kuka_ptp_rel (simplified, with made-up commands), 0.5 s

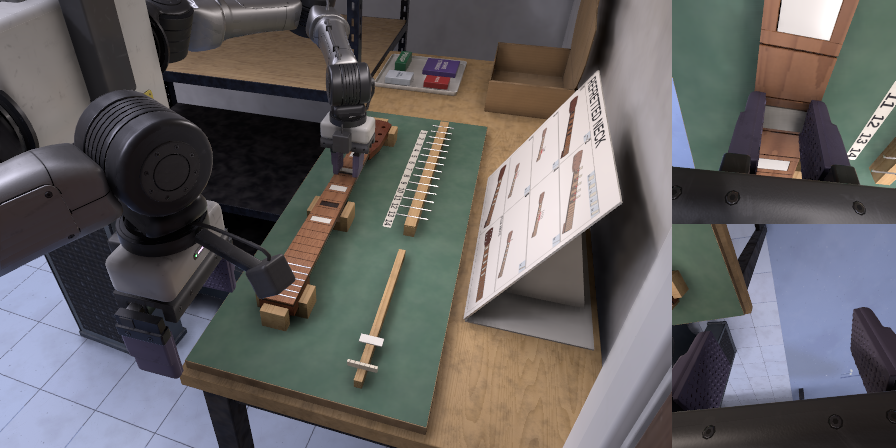R joints 117 68 -101 129 -74 94 -119, 380 -300 274, 0 0 -100, 0 -100 0, 94. L joints 70 68 -85 132 75 -85 -27, 366 291 76, 0 0 -100, 100 -3 0, 29. Torso joints 335. Base. Camera 606 -572 638, -23 75 -62, 96 29 -1

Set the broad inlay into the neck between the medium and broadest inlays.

L: PTP_REL {A1 -0.08, A2 0.25, A3 0.06, A4 0.02, A5 0.13, A6 0.29, A7 -0.24}
L: GRIP(44.1)
